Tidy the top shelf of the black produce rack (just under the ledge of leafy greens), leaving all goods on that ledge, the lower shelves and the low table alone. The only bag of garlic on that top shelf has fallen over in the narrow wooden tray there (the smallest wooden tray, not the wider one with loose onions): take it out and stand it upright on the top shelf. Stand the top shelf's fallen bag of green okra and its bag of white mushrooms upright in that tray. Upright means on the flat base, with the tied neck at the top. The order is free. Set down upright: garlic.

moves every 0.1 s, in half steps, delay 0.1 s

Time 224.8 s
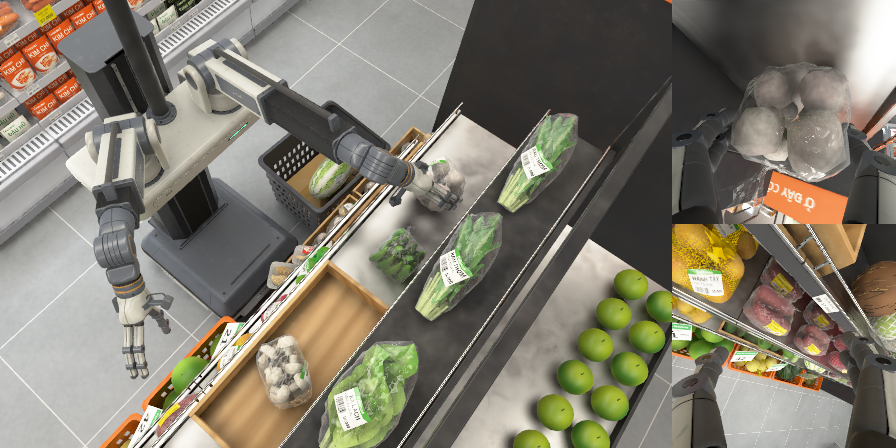C564 R408790314519577439488440421125t500428645i512571647m488571646e389753374 L568782414570568519453523585119t500573645i512437647m488436647e509749420

Lt500500501i500492500
Li500496500
Lt500499500
hold
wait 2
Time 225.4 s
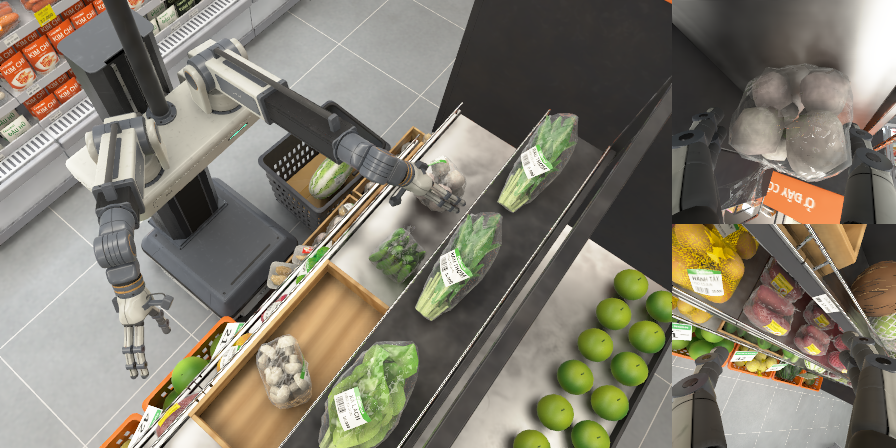C564 R408790314519577439488440421125t500428645i512571647m488571646e389753374 L568782414570569519453523585126t500574646i512427647m488427647e509749420

hold
hold
L500498502
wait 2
L488486497
L477470495
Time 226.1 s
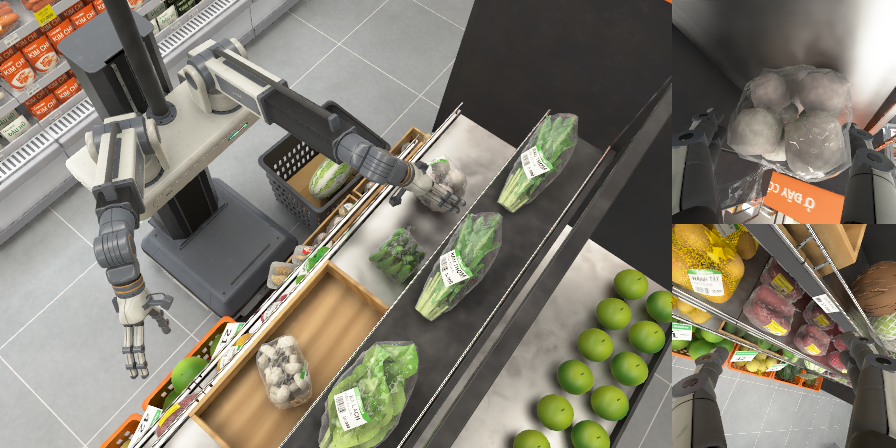C564 R408790314519577439488440421125t500428645i512571647m488571646e389753374 L568782414570569519453523585126t500574645i512427647m488427647e509749420

L461452492
L451444490
L448446487493498505500
L450454483483496513500
